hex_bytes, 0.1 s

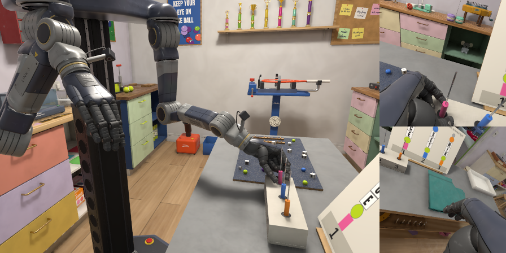R -189 163 500, 0 100 0, 75 0 -66, 96, tips 15 -12 123, 21 106 124, 4 106 125, -13 107 122, -28 104 102. L 256 340 638, 20 67 -72, -97 2 -26, 12, tips 15 -28 124, 15 -66 125, 6 -43 70, -10 -41 63, -21 -39 56. Base. Camera 412, 0 28 96, 100 2 0

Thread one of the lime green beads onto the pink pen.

8008008008008008000008008008008008008008008008008008008008008008007FB8007F9800800800E0B8008008008008008008008008008008008007FC801812800800800
